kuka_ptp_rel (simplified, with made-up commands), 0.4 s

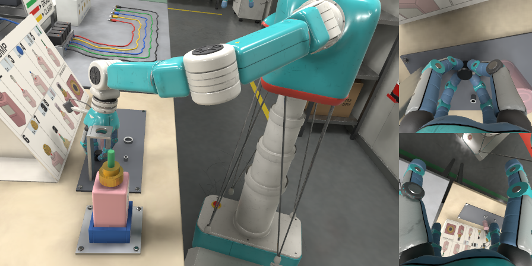R joints 103 26 -54 109 -70 104 -161, 282 -5 358, 0 0 -100, 0 100 0, 126, tips 0 -73 123, 72 0 123, 0 72 123, -72 0 123. L joints 52 69 -68 85 -107 70 -8, 485 470 28, 8 15 -99, 79 -61 -3, 16, tips 0 13 123, 14 0 122, 0 -17 123, -16 0 123. Torso joints 470. Base. Camera 136 1101 591, 12 -82 -56, -96 -24 14

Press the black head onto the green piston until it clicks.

L: PTP_REL {A1 4.71, A2 6.67, A3 3.17, A4 8.84, A5 4.53, A6 7.36, A7 -0.27}
L: GRIP(1.0)
